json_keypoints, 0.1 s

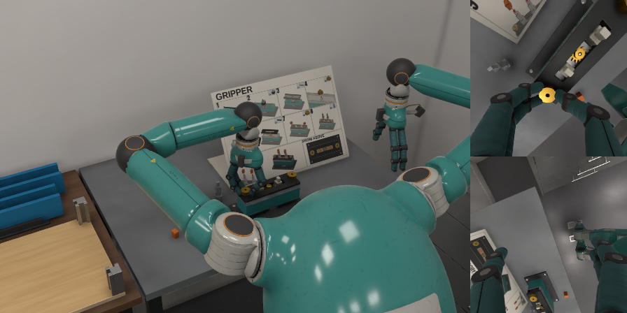R 337 -313 188, -1 0 -100, -98 18 1, 126, tips 0 -75 146, 12 74 147, -12 74 147. L 427 65 95, 0 1 -100, -74 -67 -1, 15, tips 0 17 144, 12 -16 146, -12 -15 146. Base. Camera -696 543 1060, 76 -30 -57, -37 -93 0
{"right": {"points": [337.2, -313.2, 307.7, 408.4, -326.1, 187.3, 264.6, -300.4, 188.1], "thumb": [0.0, -74.9, 145.6], "index": [11.5, 73.7, 146.7], "middle": [-11.5, 73.6, 146.7]}, "left": {"points": [426.6, 63.7, 215.5, 413.8, 52.7, 95.4, 439.8, 76.4, 95.6], "thumb": [0.0, 17.0, 144.4], "index": [11.5, -15.5, 145.8], "middle": [-11.5, -15.1, 146.1]}, "base": [0.0, 0.0, 0.000]}

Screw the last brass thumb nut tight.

{"right": {"points": [337.2, -313.3, 307.5, 408.4, -326.1, 187.1, 264.6, -300.5, 188.0], "index": [11.5, 73.6, 146.8]}, "left": {"points": [426.3, 63.3, 216.5, 418.0, 58.7, 96.4, 435.2, 69.4, 96.5], "thumb": [0.0, 0.5, 137.9], "index": [11.5, -2.1, 140.3], "middle": [-11.5, -0.6, 140.6]}, "base": [0.2, 0.1, 0.000]}
